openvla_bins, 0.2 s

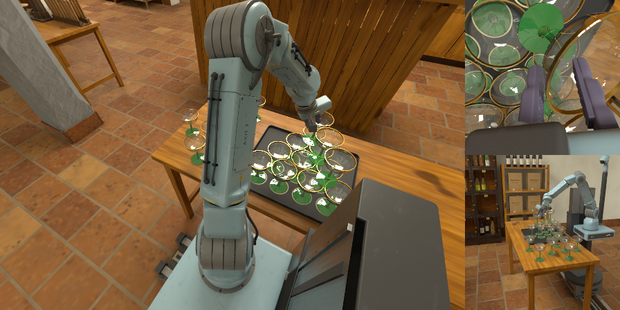R 286 -116 742, 39 53 75, 90 -40 -19, 27. Base. Camera 706, 0 -64 -76

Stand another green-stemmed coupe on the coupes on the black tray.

118 120 115 128 128 128 97 128 128 128
